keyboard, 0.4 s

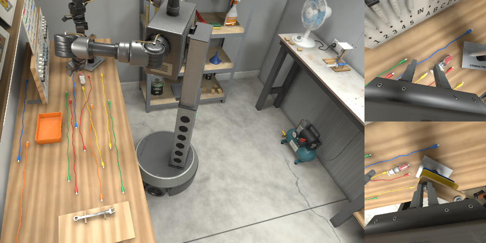R -519 987 1558, 0 100 0, -26 0 96, 12. L -535 1076 1340, -41 88 22, 47 0 88, 43. Base. Camera 2050, 9 73 68, 99 -12 0

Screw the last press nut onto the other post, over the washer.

R> e28 z10
